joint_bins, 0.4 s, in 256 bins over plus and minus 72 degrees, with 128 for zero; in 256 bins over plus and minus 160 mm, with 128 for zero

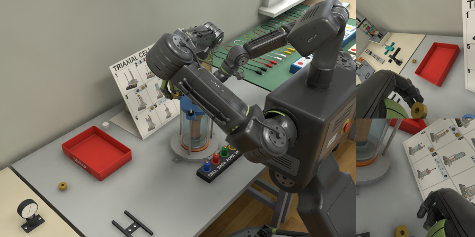R joints 96 49 -110 111 78 -39 18, 463 -120 56, -3 0 -100, 64 77 -2, 19, tips 17 24 107, 17 70 107, 6 44 74, -10 40 66, -21 39 59. L joints 133 22 -113 111 101 -103 138, 416 141 255, -1 2 -100, -46 -89 -2, 21, tips 15 -29 124, 24 -65 125, 6 -64 125, -10 -43 56, -22 -42 51. Torso joints 363. Base. Camera -288 909 965, 53 -59 -62, -74 -67 1

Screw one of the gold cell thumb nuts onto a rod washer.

128 128 128 128 128 128 128 49 128 128 128 128 128 128 128 128 128 128 128 128 128 128 128 123 99 119 87 153 120 150 16 128 128 128 128 128 128 128 128 128 128 128 128 128 128 128 129 128 128 128
